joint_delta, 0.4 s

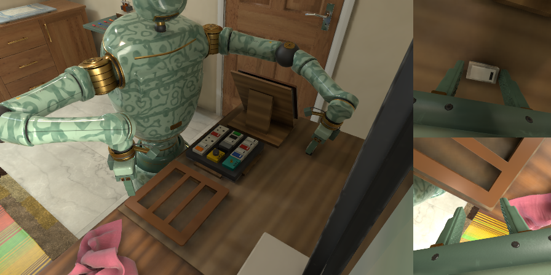R joints 114 78 -103 135 -124 104 148, 381 -318 111, 0 0 -100, 83 -56 0, 57. L joints 103 31 -108 50 -106 107 -4, 612 308 46, -25 -5 -97, -21 98 1, 57. Torso joints 214. Base. Camera 943 -507 740, -58 50 -64, 66 75 -1

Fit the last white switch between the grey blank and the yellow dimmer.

L501500500501500501500463 B500500500
